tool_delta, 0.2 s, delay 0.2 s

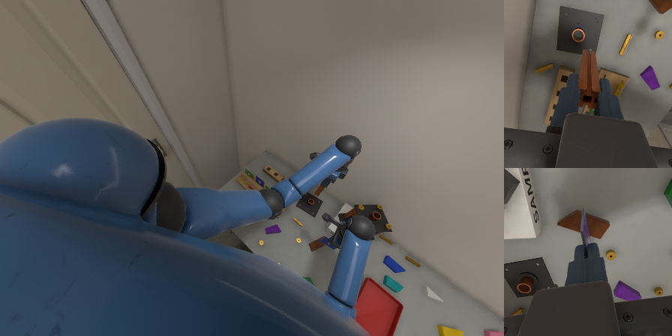R 347 777 136, 0 100 -1, -59 -1 -81, 2. L 322 641 354, 4 100 -3, -58 0 -81, 21. Base. Camera 944, 0 83 55, 100 0 0

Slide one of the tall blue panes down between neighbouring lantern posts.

R504505499501499500499 L504505497501499500479 B429467425
